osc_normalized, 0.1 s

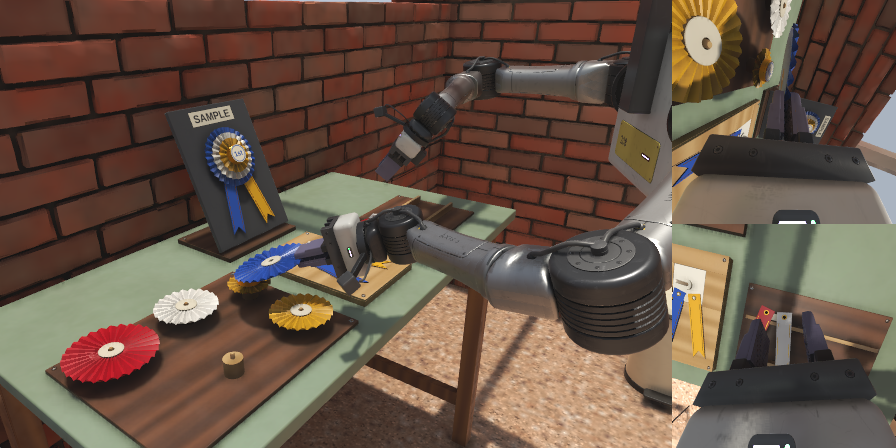R 568 -152 139, 61 -1 -79, -2 -100 0, 43. L 654 275 110, 95 -3 -31, 31 0 95, 5. Base. Camera 447 1011 488, 19 -90 -39, -98 -20 -1

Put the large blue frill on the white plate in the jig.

[0.000, 0.000, 0.000, 0.000, 0.000, 0.000, 0.08, -0.008, -0.150, -0.002, -0.003, -0.013, -0.080, 0.88, 0.000, 0.000, 0.000]
